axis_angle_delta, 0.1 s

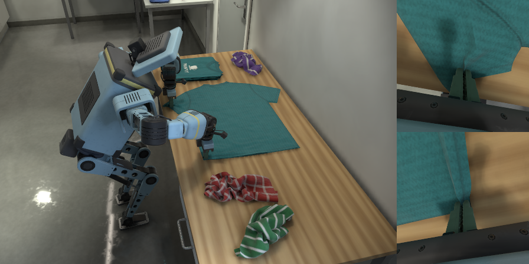R 364 -436 795, 0 0 -100, -14 -99 0, 4. L 333 34 796, 0 0 -100, -14 -99 0, 3. Base. Camera -70 -1495 1893, 27 72 -64, 94 -35 0

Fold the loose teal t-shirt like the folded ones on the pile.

right position: 0.2 0.0 1.3; rotation: 0.35 0.94 0.00 1.3; gripper: 0.0
left position: 0.6 0.0 2.8; rotation: 0.61 -0.79 -0.01 0.6; gripper: 0.0
